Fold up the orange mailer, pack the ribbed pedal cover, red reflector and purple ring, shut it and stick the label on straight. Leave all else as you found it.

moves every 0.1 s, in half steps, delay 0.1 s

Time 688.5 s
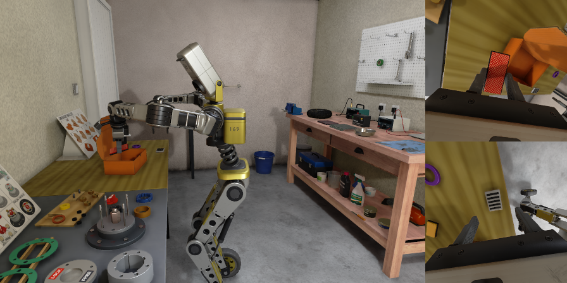C514 R413600696500600500599500511080e475545734 L389588565485593535474462589041e451537498

R496584501
R500556500
R500526498
R500508498
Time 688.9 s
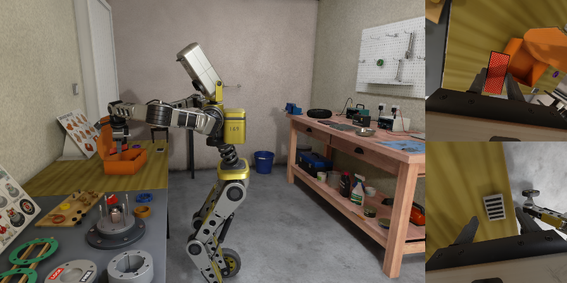C514 R413615696500600500599500511080e473549734 L389588565485593535474463589041e451537498

hold
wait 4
R500498500
hold
R500498500
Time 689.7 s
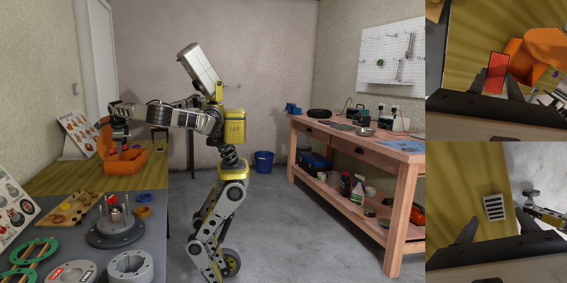C514 R413615696500600500599500511080e473549734 L389588565485593535474463589041e451537498

hold
hold
R498542500
R497578497e483516494
R498568498e481510492
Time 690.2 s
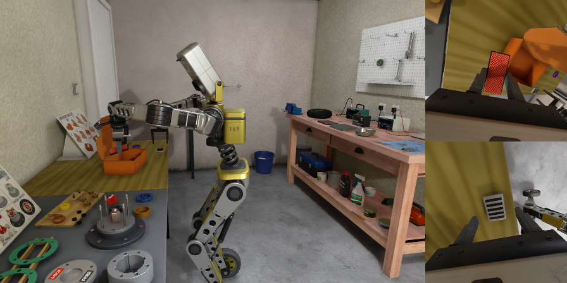C514 R412618696500600500599500511080e473550734 L389588565485593535474462589041e451537498

R500534500
R500510500
hold
hold
